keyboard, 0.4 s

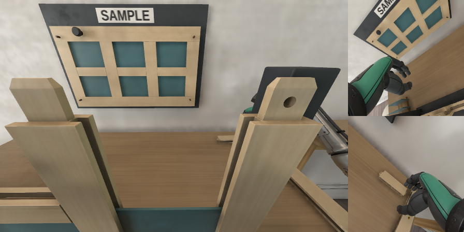R 348 283 465, 1 100 -4, -15 4 99, 60, tips 14 9 125, 21 84 126, 4 84 125, -13 84 121, -28 87 110. L -314 -49 185, -3 100 5, 2 5 -100, 18, tips 15 -30 124, 24 -63 125, 7 -63 126, -10 -40 66, -21 -39 60. Base. Head 0 4. Camera 1135, 0 42 91, 100 0 0

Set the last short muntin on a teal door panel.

R> a38 f40 w46 k7 e5
